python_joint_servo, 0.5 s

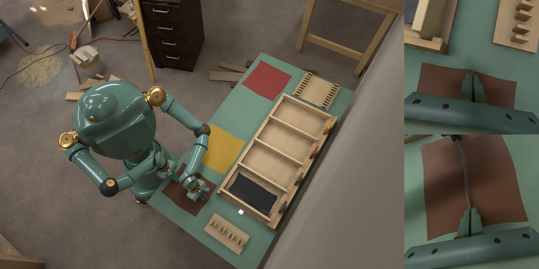R joints 95 -8 -117 101 70 -80 126, 406 115 817, 45 19 -87, 39 -92 0, 2. L joints 61 29 -62 90 67 -107 108, 590 192 816, 38 16 -91, 39 -92 1, 2. Torso joints 285. Base. Camera 1008 98 2396, -43 17 -89, 52 85 -9
right.servo_j([1.656, -0.135, -2.050, 1.764, 1.228, -1.404, 2.192])
right.gripper.move(0.002)
left.servo_j([1.061, 0.503, -1.089, 1.570, 1.170, -1.865, 1.882])
left.gripper.move(0.002)
torso.move(0.285)
base.move(0.000, 0.000, 0.000)

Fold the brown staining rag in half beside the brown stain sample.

right.servo_j([1.689, -0.126, -2.026, 1.792, 1.269, -1.422, 2.192])
right.gripper.move(0.003)
left.servo_j([1.078, 0.509, -1.077, 1.596, 1.213, -1.917, 1.905])
left.gripper.move(0.000)
